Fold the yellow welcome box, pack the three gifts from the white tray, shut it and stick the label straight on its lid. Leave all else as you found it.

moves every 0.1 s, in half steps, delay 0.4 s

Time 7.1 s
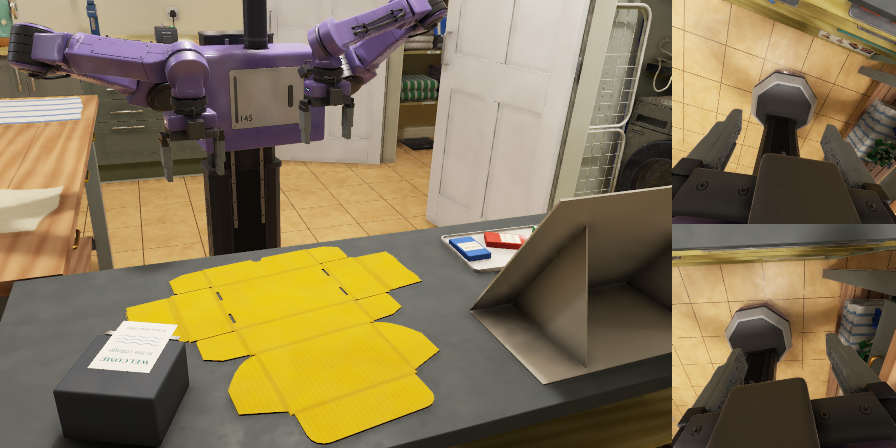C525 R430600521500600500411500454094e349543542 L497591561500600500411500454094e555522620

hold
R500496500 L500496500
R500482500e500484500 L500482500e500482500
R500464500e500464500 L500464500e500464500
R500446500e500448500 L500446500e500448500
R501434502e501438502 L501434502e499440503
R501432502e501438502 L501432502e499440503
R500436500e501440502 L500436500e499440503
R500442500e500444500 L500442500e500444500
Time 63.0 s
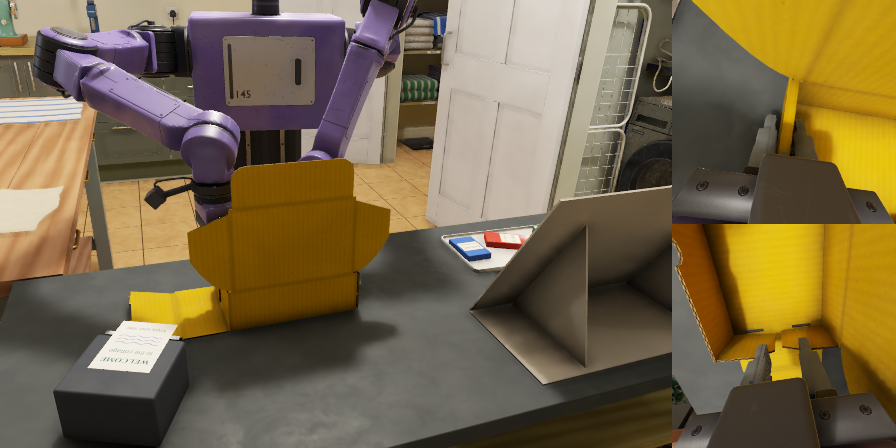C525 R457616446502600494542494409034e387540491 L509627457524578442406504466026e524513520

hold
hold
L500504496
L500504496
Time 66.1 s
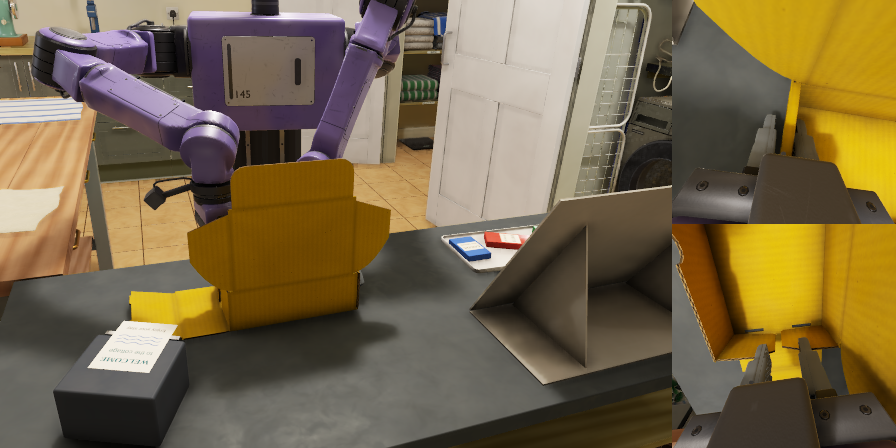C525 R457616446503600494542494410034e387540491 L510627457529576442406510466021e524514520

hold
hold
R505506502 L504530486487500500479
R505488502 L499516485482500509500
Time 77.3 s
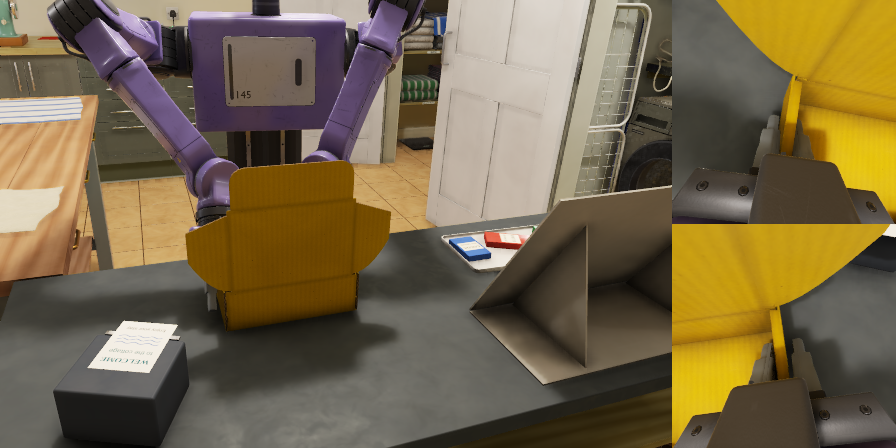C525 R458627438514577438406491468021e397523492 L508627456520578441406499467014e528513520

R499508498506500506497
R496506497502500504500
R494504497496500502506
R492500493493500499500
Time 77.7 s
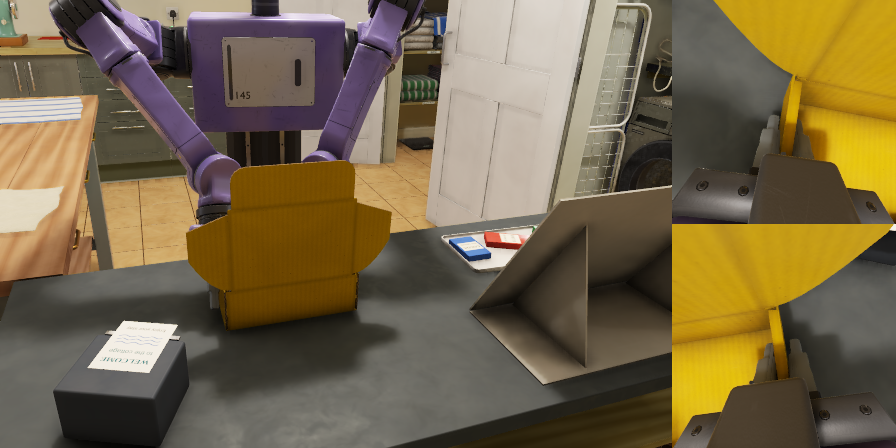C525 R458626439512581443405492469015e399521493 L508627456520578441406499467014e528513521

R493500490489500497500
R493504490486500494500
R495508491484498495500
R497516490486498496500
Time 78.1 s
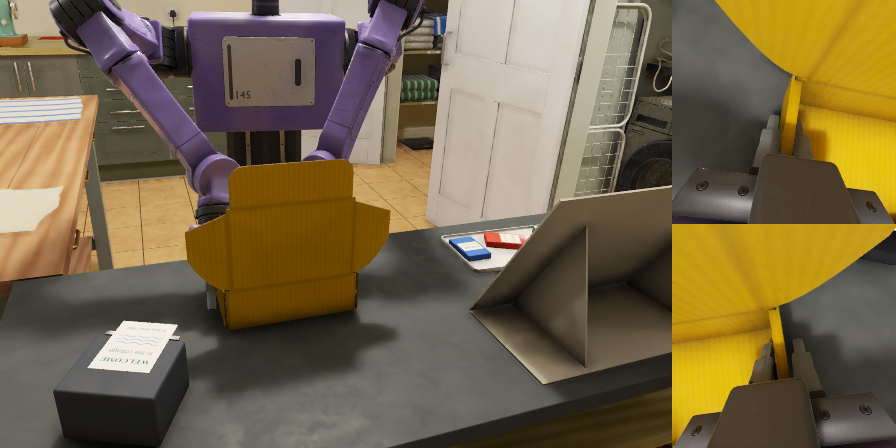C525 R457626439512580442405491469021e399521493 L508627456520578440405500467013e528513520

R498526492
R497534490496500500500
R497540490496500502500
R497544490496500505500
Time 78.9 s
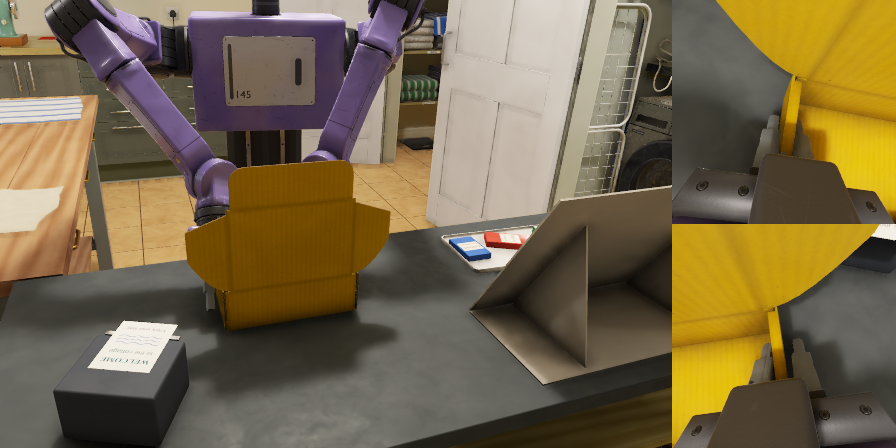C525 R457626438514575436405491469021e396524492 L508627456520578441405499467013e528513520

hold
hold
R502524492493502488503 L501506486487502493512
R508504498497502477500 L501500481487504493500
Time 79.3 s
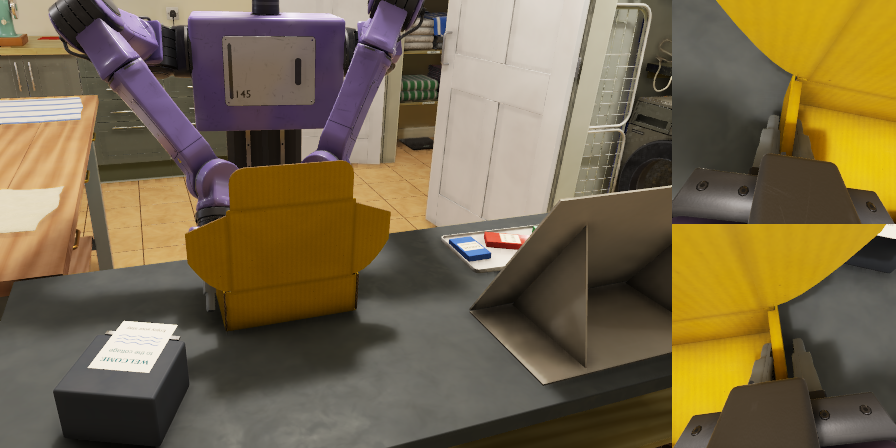C525 R457627438513577437406489468022e398523492 L508627456520578441406499467013e528514520

R508488498497502477500 L501486481
R506472499497502486500 L503474485494502497500
R502452504509502500500 L503454494508500502500
R498432513527500508500 L500436509527500508500e514440535
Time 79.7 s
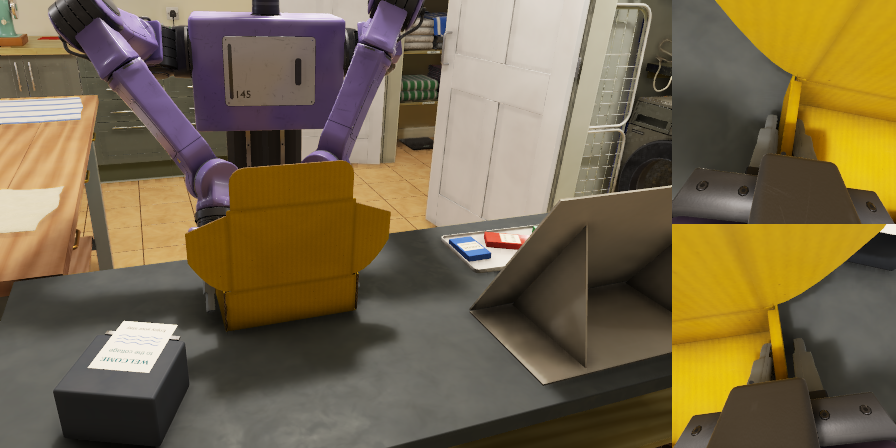C525 R458627438515577438406492468025e398523492 L508627456520578440405499468026e528514520

R495424521539500513500e526410536 L495426521542500514500e545446537
R494426523547502516500e506438528 L490428524548500518500e575470530
R496432522549500515500e485474515 L490434524549500519500e592494524
R495436516540500511500 L510452531538502516500e586496525
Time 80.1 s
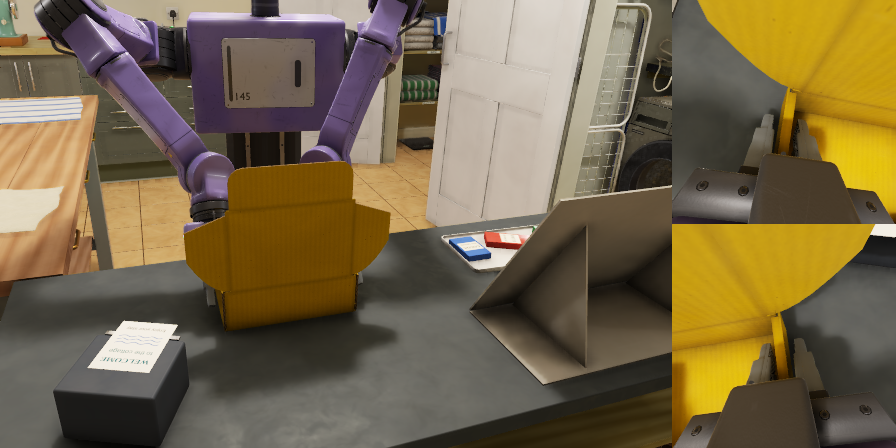C525 R458623438519579441405500469025e393521494 L509623454520578441405501469025e528511522

R493438508525498505500 L538470546e574488533
R488438502 L574484567e573474552
R484438500 L606490584503500501500e581468568
R480438497500492500500 L629498590e592474580
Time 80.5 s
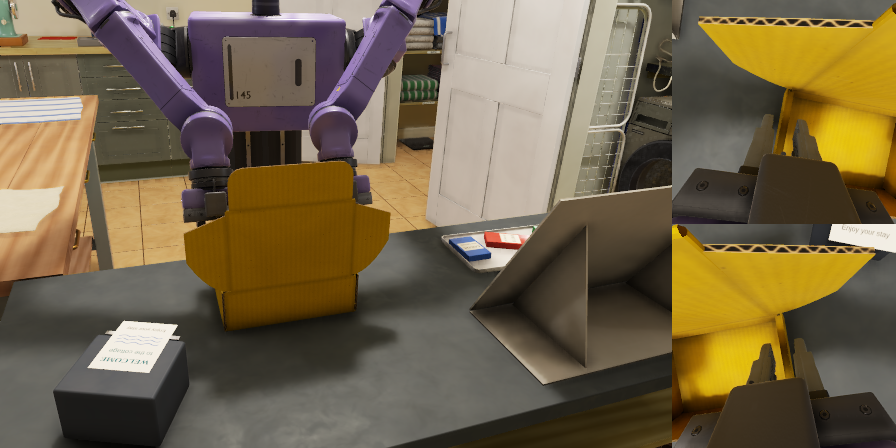C525 R457609442510593465405499469025e394509499 L508610459512593465405500468025e541504528

R481442494500480500500 L641508586502498499500e597484584
R480444492500456500500 L645516581504484503500e594496586
R481446494501434502505 L646518578508466507535e586504585
R481444494501416502500 L647518580511448512500e577510586
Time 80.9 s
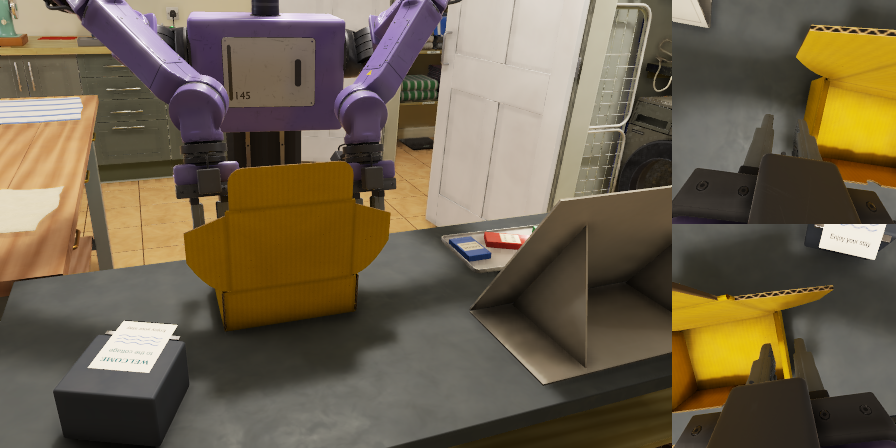C525 R455600442510595469405500469025e390507501 L520607469510594469405500469025e550501535

R481444494499408503500 L647518580515438515500e570514585
R482444487498406501500 L648518582515434515500e563518584
R485448481498406501500 L650518581515432515500e558522583
R490456469498406501500 L650518581515432515500e552524581
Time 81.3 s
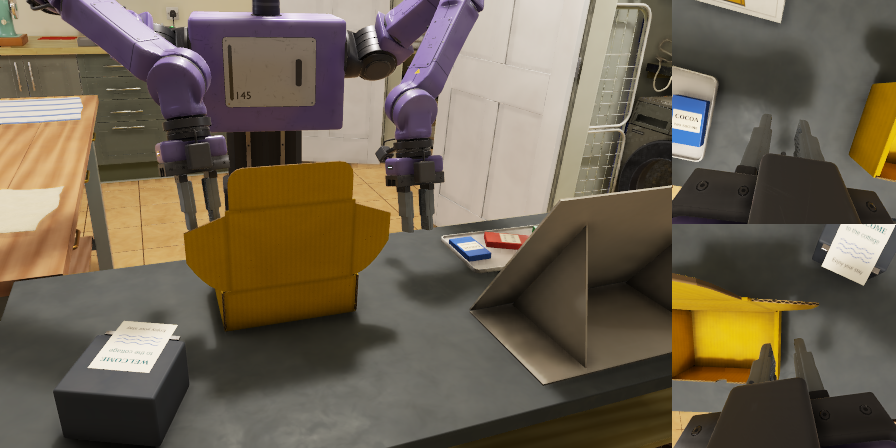C525 R452591441517595473416500446030e381508503 L543609482510595471408498460046e565499549

R496466459499404503500 L647518580515432515500e544526574
R504480452499404503500 L637518574515432515500e533526562
R509492450498406501500 L620516568515432515500e524522544
R510500451500416500500 L594512552515432515500e514516522
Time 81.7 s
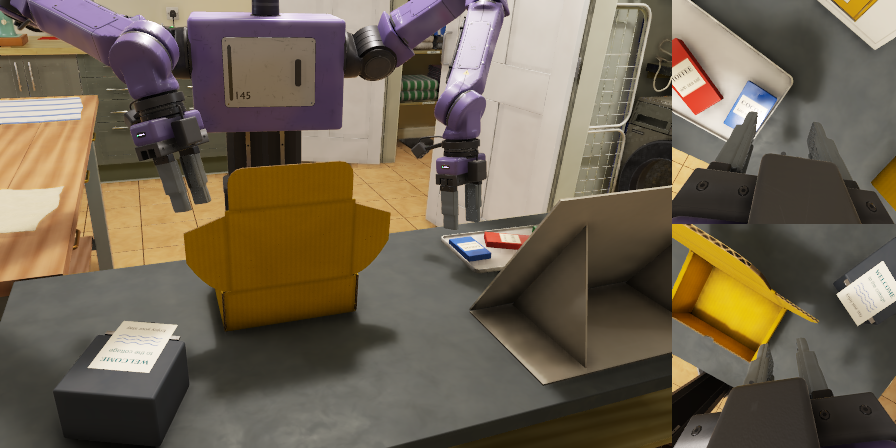C525 R449582439528595484454499411030e372515503 L567612495510598483429494430060e577502563

R509504457500432500500 L565506538515434515500e506510503
R506504472500456500500 L537504523512450510500e502506495
L517502511507472505500e501502493
R500500496497492499500
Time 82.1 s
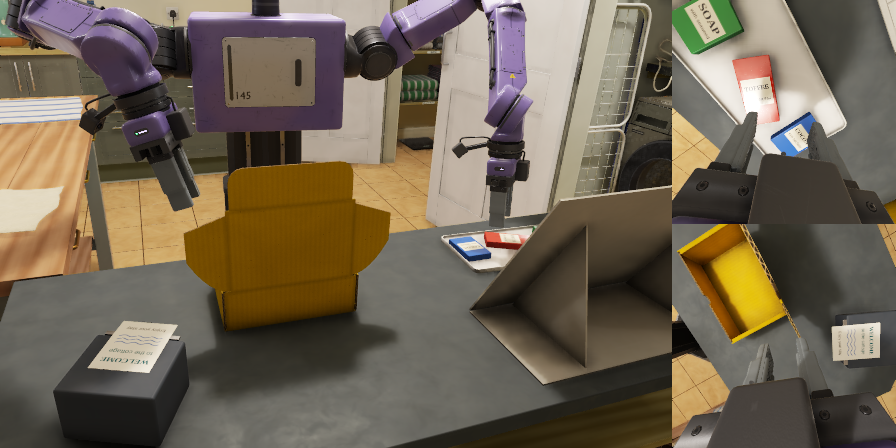C525 R450578431531595502512498401030e381524495 L590615508504600494465496407060e584507576

hold
hold
hold
hold
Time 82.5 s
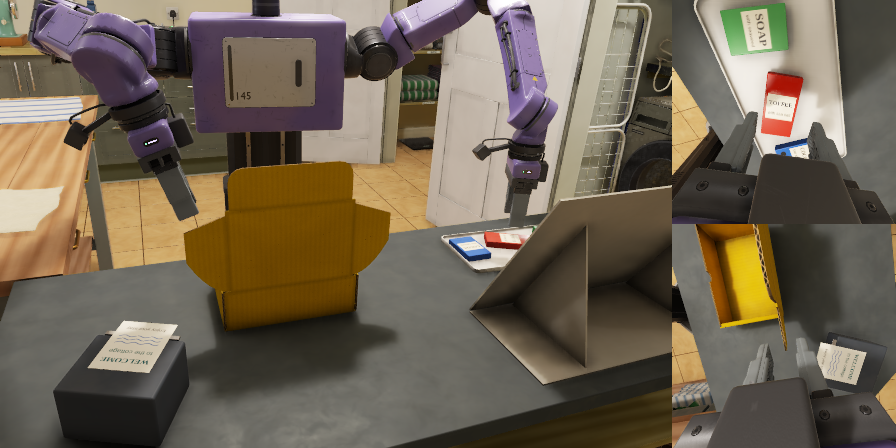C525 R451579427530595509531499405030e388527493 L594615510500600500486500401060e584507575

hold
L500498504
R498498501 L501498506
hold
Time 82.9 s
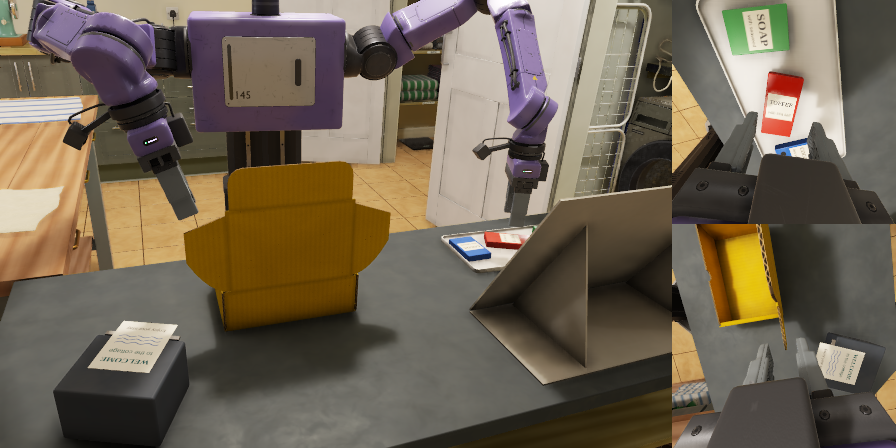C525 R451579427530595508531498405030e387527493 L594615511500600500486500401060e584507575

hold
hold
L498524501
L498548501500498500500
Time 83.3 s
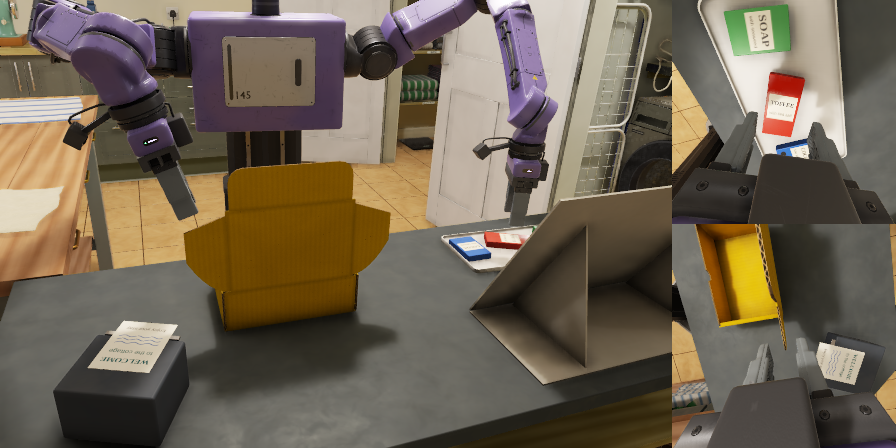C525 R450578427530595508531498405030e387527493 L595615511500600500486500401060e584507575

L497570504e514536472
L498574501
L499562503
L498542501500500500496
L498522501
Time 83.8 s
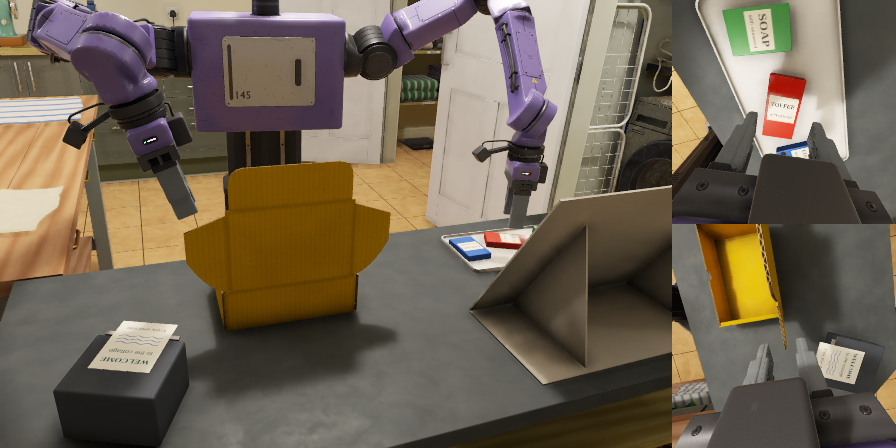C525 R450578427530595508531498405030e387527493 L594618511500600500486500401060e585508574

L500508500500500500496
L500502500500500500496
L500500500500500500496
R501500502 L500500500500500500496
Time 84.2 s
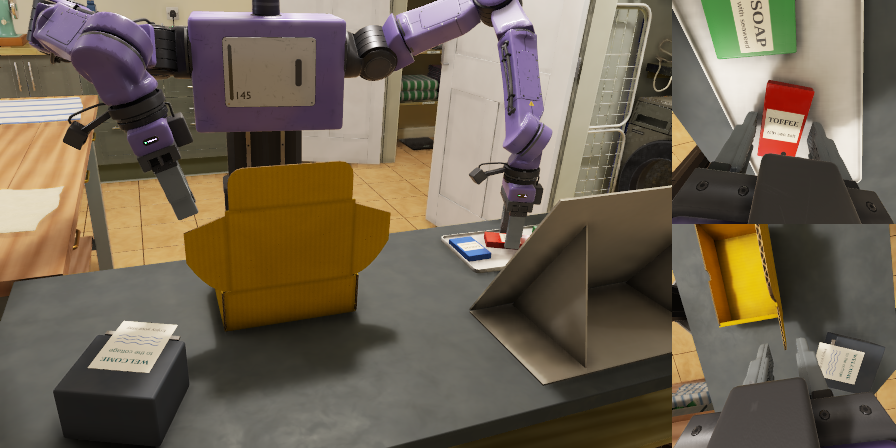C525 R451578427530595508531498405030e387527493 L594629512500600500487500401056e587514569

L500500500500500500496
L500500500500500500496
hold
L500500500500500500496
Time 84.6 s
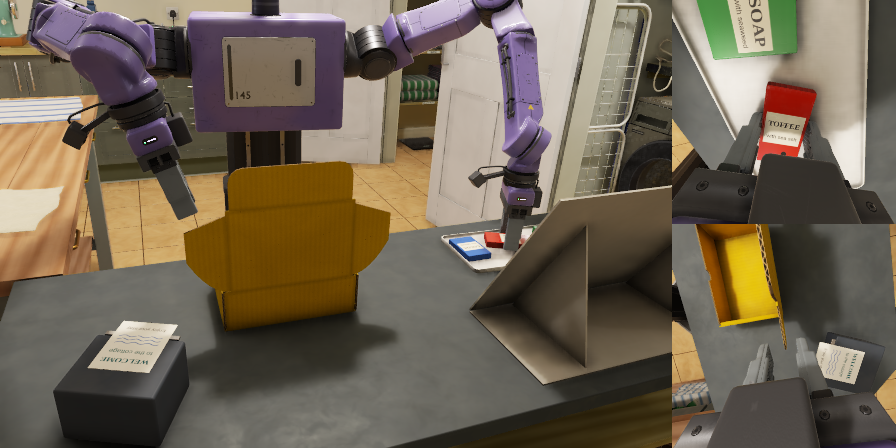C525 R450578427530595508531498405030e387527493 L594630512500600500487500401050e587514569

L500496500500500500505
L500478500
L497454499e494478523
L485418492500506500500e486460533
L464396483500514500500e478450530
L426406463500528500500e472452503
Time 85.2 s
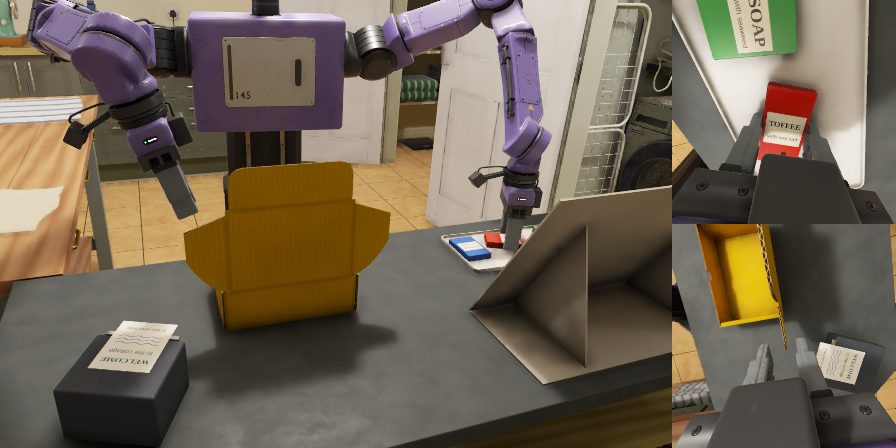C525 R450578427530595508531498405030e387527493 L594630512500600500487500401048e587514569

L388434444500542500500e470464469
L360466429500550500500e469478437
L349482424501554502500e464488420
L345488422501556502500e459494411
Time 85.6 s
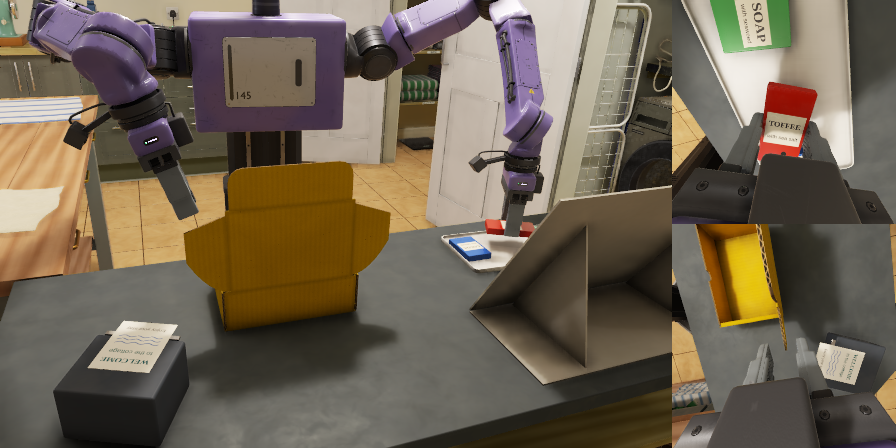C525 R451578427530595508531498405030e387527493 L592619510500600500484500401048e585509573

L345490422499556503500e452498406
L342490421498556501500e446502404
L342490421498556501500
L342490421499556503500
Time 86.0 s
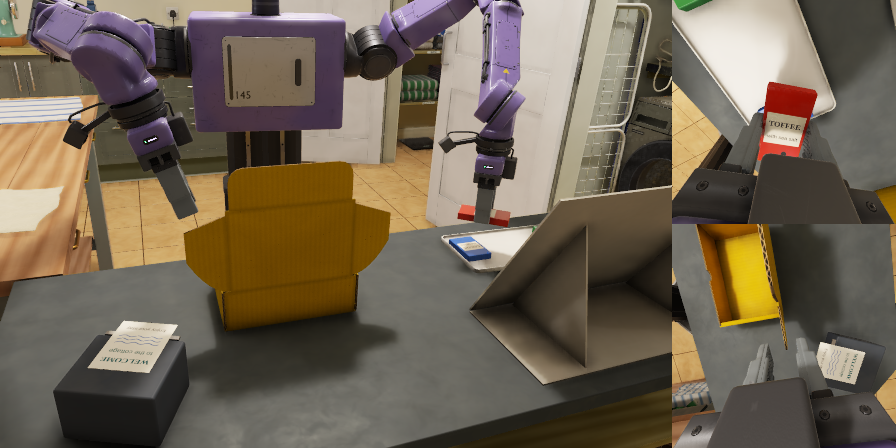C525 R450579427530595508531498405030e387527493 L573611500501600500460501408048e579504566

L342490421499556503500e426516408
L344492420499556503500e422526410
L344494420499556503500e417534413
L343500418499554503500e409542415
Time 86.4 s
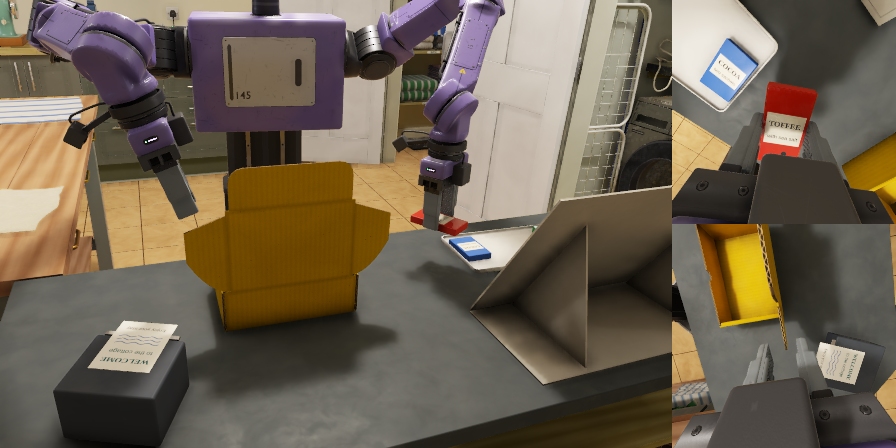C525 R450578427530595508531498405030e387527493 L548609488501600501434501425048e571503550

L346506419498548501500e402548418
L358508426498532501500e403550429
L379508435
L409506453
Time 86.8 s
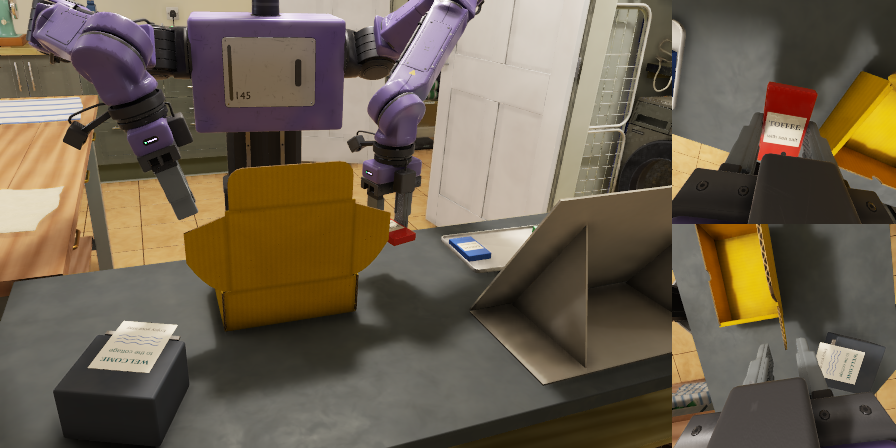C525 R450579427530595508531498405030e387527493 L520608473500600501412501453048e554508531

L439504467
L466502482
hold
hold
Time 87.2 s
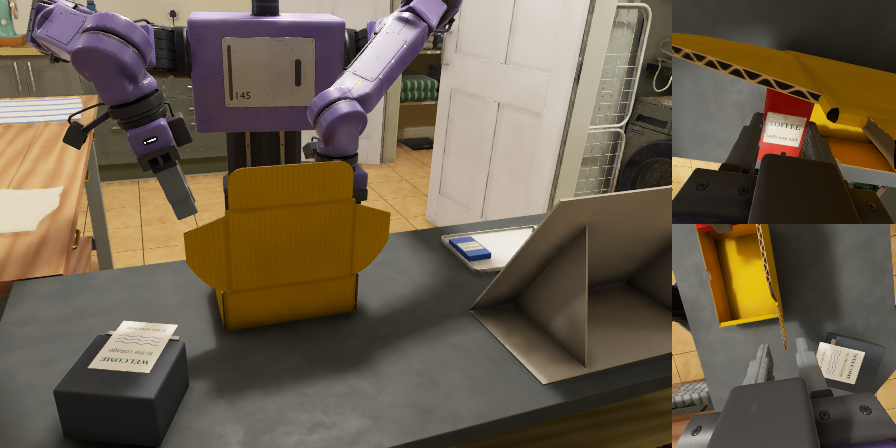C525 R450579427530595508531498405030e387527493 L500609463501600501405501469048e542514523

hold
hold
L500522500
L501546497
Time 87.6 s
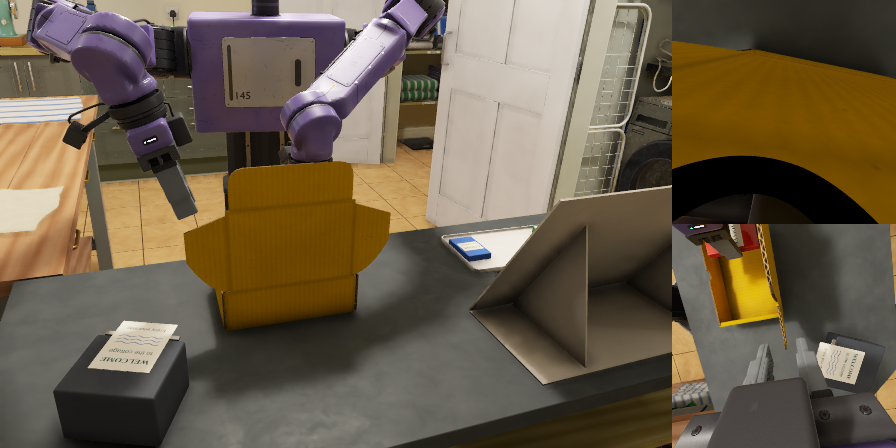C525 R450578427530595508531498405030e387527493 L492609458500600500405500469048e535517520

L499568498
L501574497e496544484
L500576500498502501500
L500572500
L500558500
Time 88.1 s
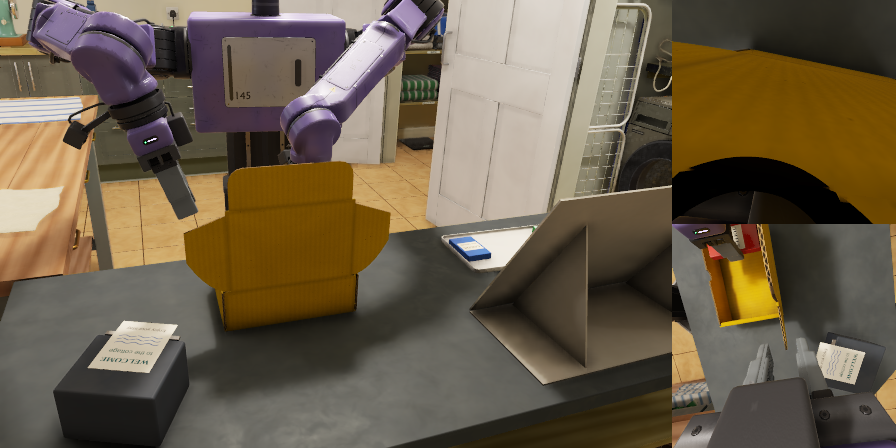C525 R450578427530595508531498405030e387527493 L492612458500600500405500469048e535518519

L500540500500500500511
L500520500
hold
hold
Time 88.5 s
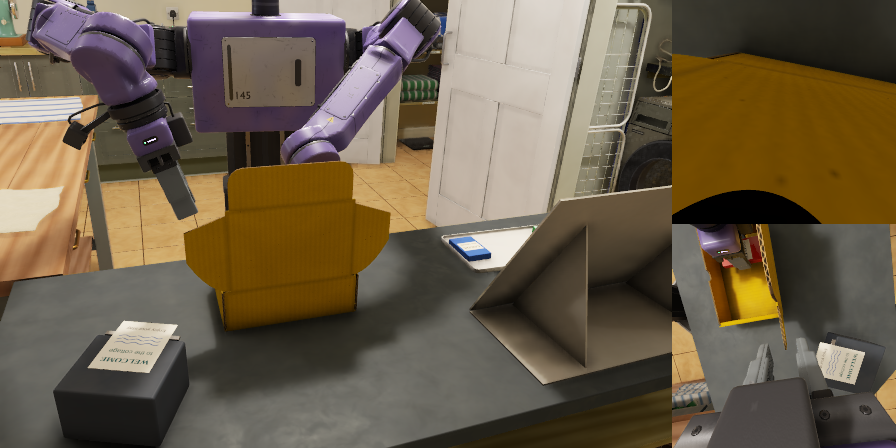C525 R450579427530595508531498405030e387527493 L492626458500600500405500470048e533527516

L500496500
L500470500
L503438501
L509400504e526440523
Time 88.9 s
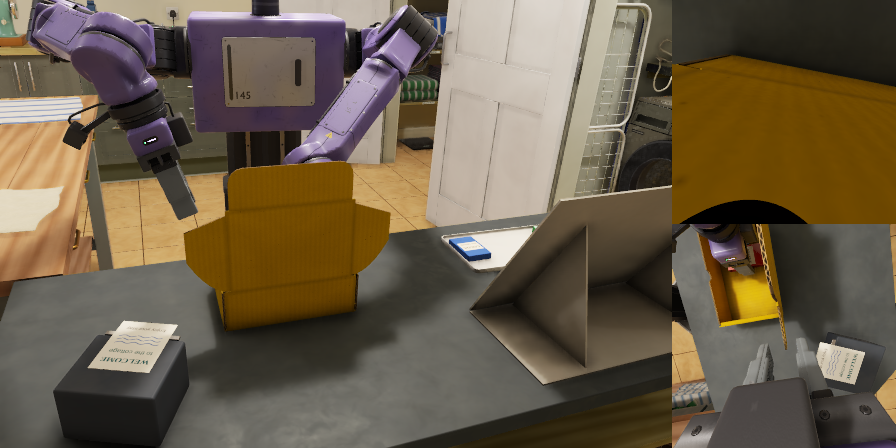C525 R450579427530595508531498405030e387527493 L492630458500600500405500470059e533529515

L525380514
L558396532
L594426549500498500500
L622462564502488499500e599444563
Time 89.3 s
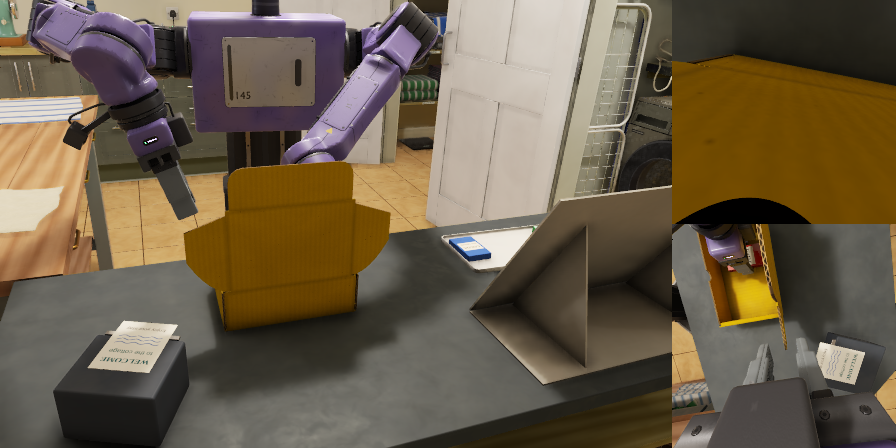C525 R450579427530595508531498405030e387527493 L492626458500600500405500470059e533526516

L635484571502472499532e600454569
L640498575503450501500e592460571
L639508578503430501500e579460576
L637514579502418499500e567462575
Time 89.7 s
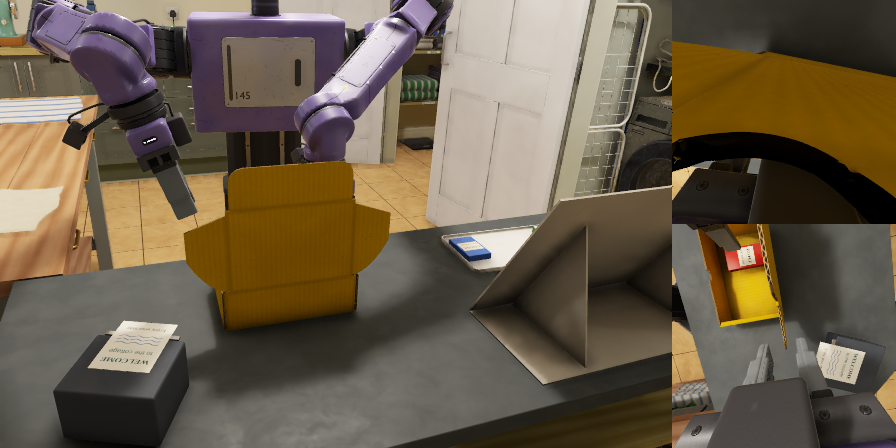C525 R450579427530595508531498405030e387527493 L499609462500600500405500470059e541514522

L635518580502412499500e558468575
L635520580502412499500e553472574
L637522579502412499500e548476574
L638522580502412499500e543480572
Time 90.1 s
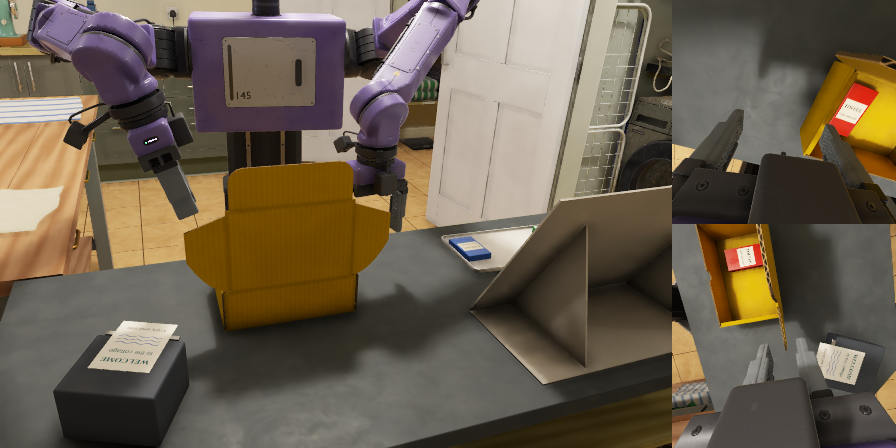C525 R451578427530595508531498405030e387527493 L521607473499600500414499449091e557507534

L635522580502412499500e537482569
L625520574502412499500e528484560
L610518566502412499500e516486548
L585512550502412499500e503484530
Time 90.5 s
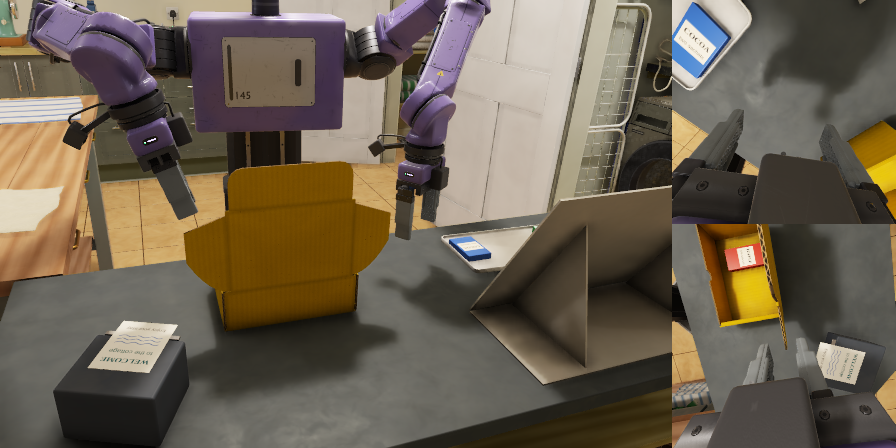C525 R450578427530595508531498405030e387527493 L543610486500600500448500415091e566502546

L562508535502418499500e491484514
L535504520501440497500e488486502
Le490492498
hold
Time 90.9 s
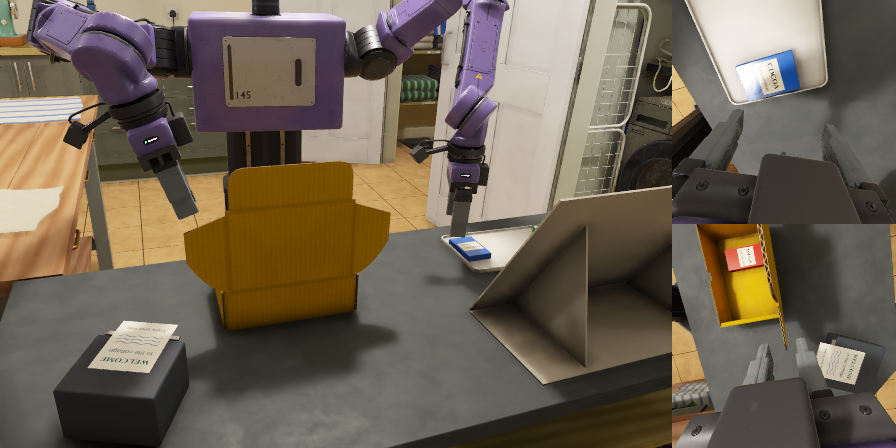C525 R451578427530595508531498405030e387527493 L563614498499600500494500400091e572499557

L501500502500498500500
hold
L500500500
L500514500
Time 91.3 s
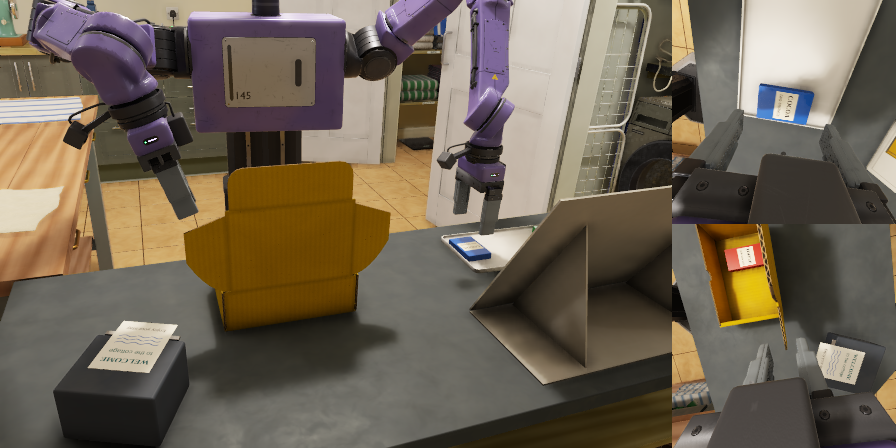C525 R450579427530595508531498405030e387527493 L571615502500600500532500405091e571497558

L499538498
L500562500
L500576500
L502570499
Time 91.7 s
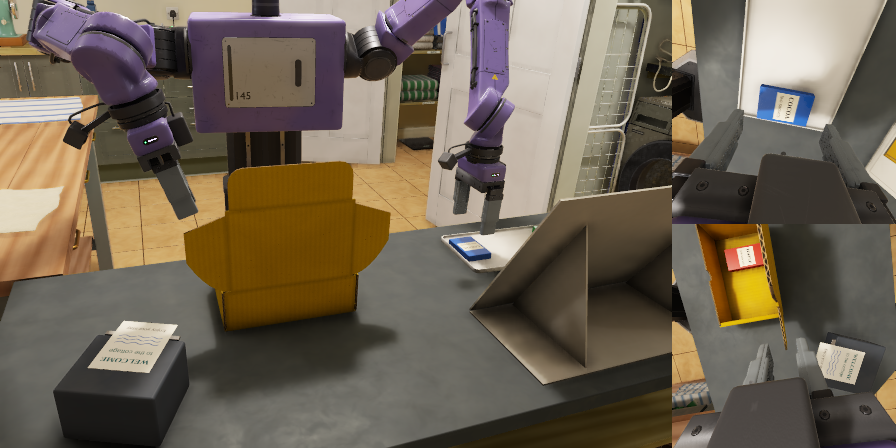C525 R450578427530595508531498405030e387527493 L571615502500600500533500406091e571497559

L500554500
L501532502500500500496
hold
L500504500498500501496
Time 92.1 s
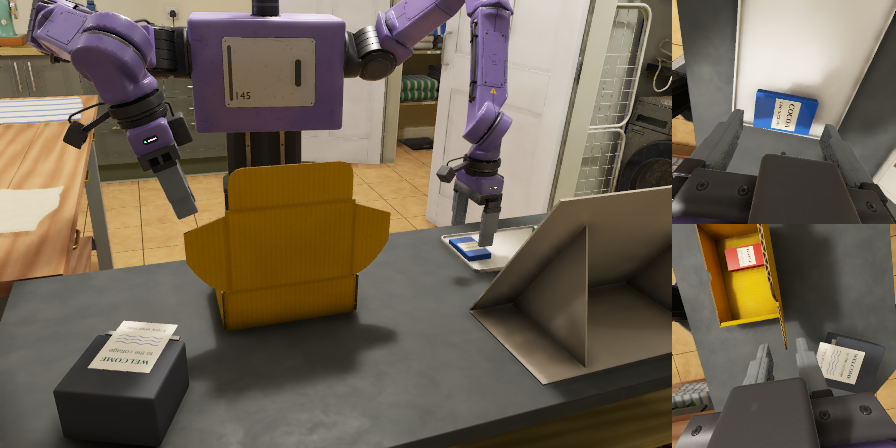C525 R450578427530595508531498405030e387527493 L571623502500600501533501405091e571501553

hold
L500500500500500500496
hold
L500500500500500500496
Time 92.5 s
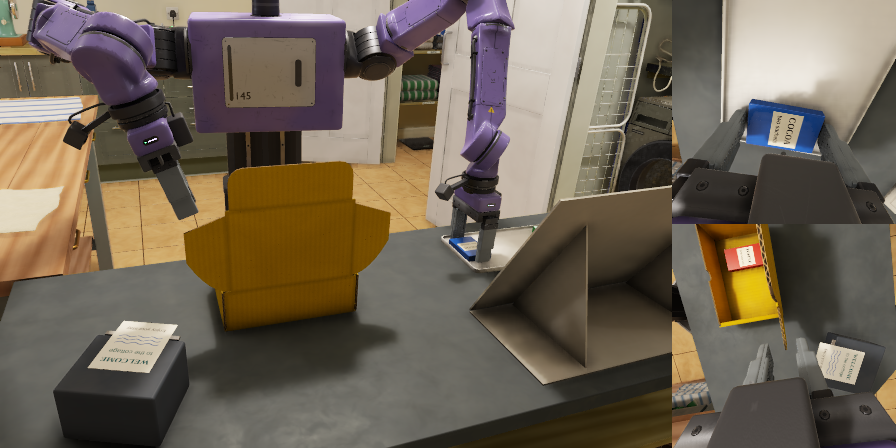C525 R450578427530595508531498405030e387527493 L572630502500600501533501405087e571505549

hold
L500488500500500500496
L500468500500500500505e502482521
L492436498500504500500e497466538
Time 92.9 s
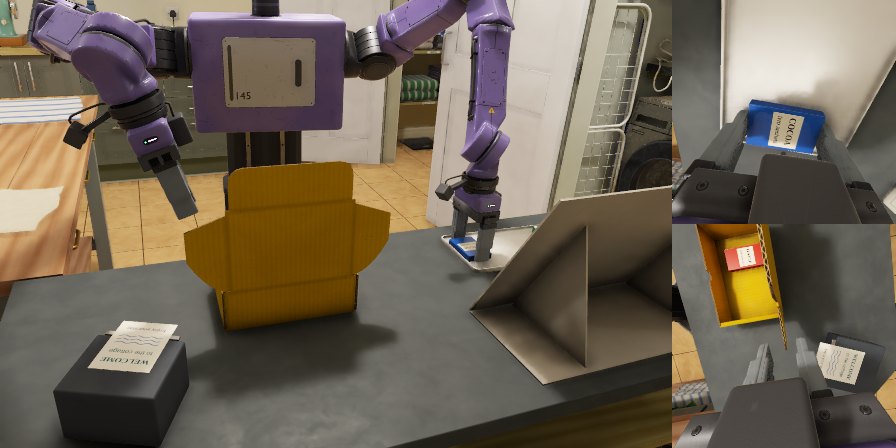C525 R450578427530595508531498405030e387527493 L572630502500600500532501405079e571505549

L478404489500512500500e492452549
L449398473500530500500e481454537
L413418451500550500500e474472502
L380448432502566499500e468492465
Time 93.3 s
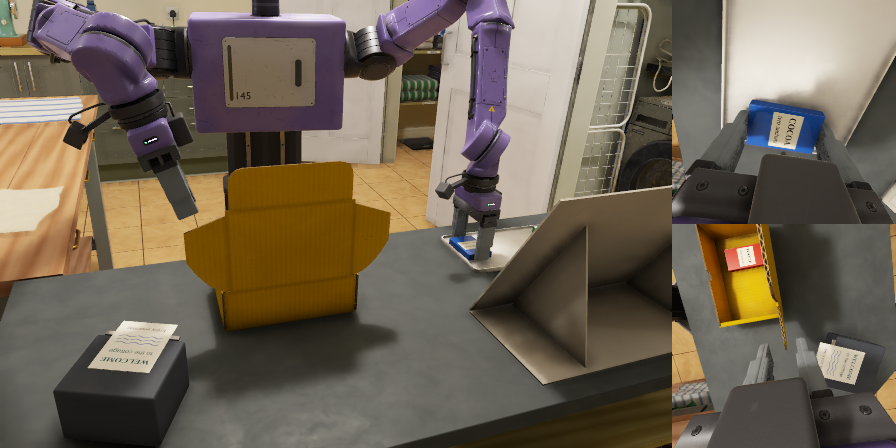C525 R451579427530595508531498405030e387527493 L572627502499600500532500405078e571503552

L365472420500574500500e462508441
L358482417500578500500e459518431
L356486418498580501500e454524427
L355486419498580501500e451528424
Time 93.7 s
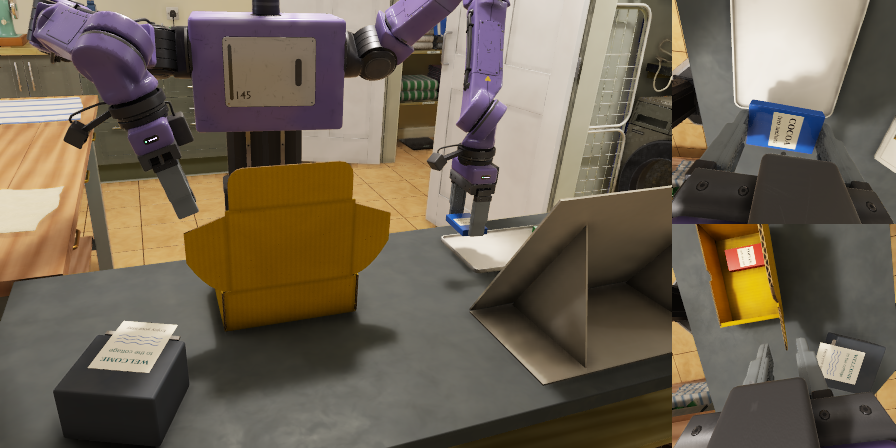C525 R450578428530595508531498405030e387527493 L563612497500600500515500401078e568497554

L355486419499580503500e445534423
L353490420499578503500e441540423
L350496423499578503500e434546424
L348502427498578501500e426552426
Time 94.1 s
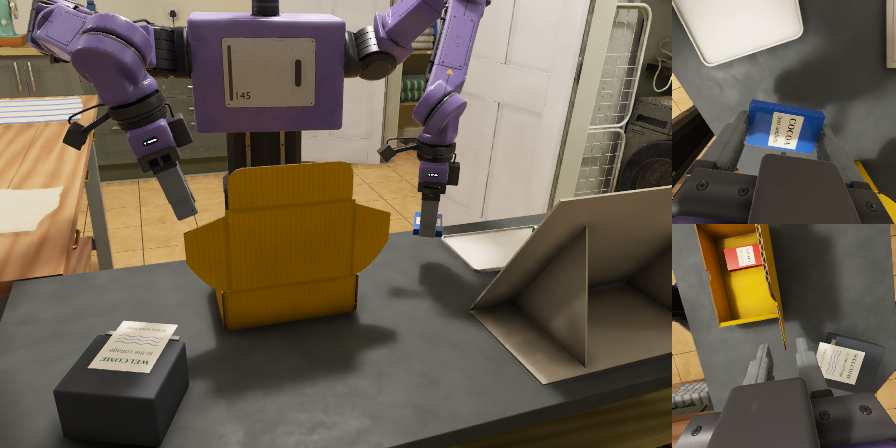C525 R450579427530595508531498405030e387527493 L543610485501600501477501403078e562499545

L348504432498580501500e419558430
L347506434498576501500e412564433
L347506434499572503500
L353508438499556503500
